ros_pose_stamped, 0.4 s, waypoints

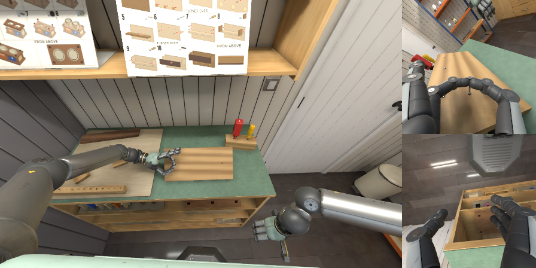R 258 -278 899, 0 1 -100, 0 100 1, 83, tips 0 -51 145, 23 49 146, 0 50 147, -23 50 147. L 529 159 961, -9 -96 -26, -63 26 -73, 0, tips 0 10 129, 23 -87 141, 0 -6 131, -23 -91 139. Base. Head 2 47. Camera 134 3 1643, 68 3 -73, 4 -100 0
right_pose: {position: {x: 0.2583, y: -0.2778, z: 0.8990}, orientation: {x: 0.002, y: -1.000, z: -0.003, w: 0.002}}
right_gripper: {position: 0.0833}
right_thumb: {thumb_x: 0.0000, thumb_y: -0.0512, thumb_z: 0.1449}
right_index: {index_x: 0.0230, index_y: 0.0491, index_z: 0.1460}
right_middle: {middle_x: 0.0000, middle_y: 0.0498, middle_z: 0.1466}
right_ring: {ring_x: -0.0230, ring_y: 0.0501, ring_z: 0.1467}
left_pose: {position: {x: 0.5291, y: 0.1591, z: 0.9612}, orientation: {x: 0.242, y: -0.755, z: 0.560, w: 0.240}}
left_gripper: {position: 0.0000}
left_thumb: {thumb_x: 0.0000, thumb_y: 0.0098, thumb_z: 0.1290}
left_index: {index_x: 0.0230, index_y: -0.0866, index_z: 0.1413}
left_middle: {middle_x: 0.0000, middle_y: -0.0055, middle_z: 0.1308}
left_ring: {ring_x: -0.0230, ring_y: -0.0912, ring_z: 0.1385}
base: {forward: 0.0000, left: 0.0000, turn_left: 0.000}
head: {pan: 0.040, tilt: 0.820}

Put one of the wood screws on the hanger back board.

right_pose: {position: {x: 0.2581, y: -0.2769, z: 0.8993}, orientation: {x: 0.002, y: -1.000, z: -0.005, w: 0.001}}
right_gripper: {position: 0.0832}
right_thumb: {thumb_x: 0.0000, thumb_y: -0.0506, thumb_z: 0.1452}
right_index: {index_x: 0.0230, index_y: 0.0494, index_z: 0.1460}
right_middle: {middle_x: 0.0000, middle_y: 0.0493, middle_z: 0.1465}
right_ring: {ring_x: -0.0230, ring_y: 0.0504, ring_z: 0.1468}
left_pose: {position: {x: 0.5314, y: 0.1600, z: 0.9588}, orientation: {x: 0.242, y: -0.755, z: 0.560, w: 0.240}}
left_thumb: {thumb_x: 0.0000, thumb_y: 0.0063, thumb_z: 0.1264}
left_index: {index_x: 0.0230, index_y: -0.0873, index_z: 0.1407}
left_middle: {middle_x: 0.0000, middle_y: -0.0016, middle_z: 0.1294}
left_ring: {ring_x: -0.0230, ring_y: -0.0918, ring_z: 0.1378}
base: {forward: -0.0001, left: 0.0003, turn_left: 0.001}
head: {pan: 0.038, tilt: 0.820}
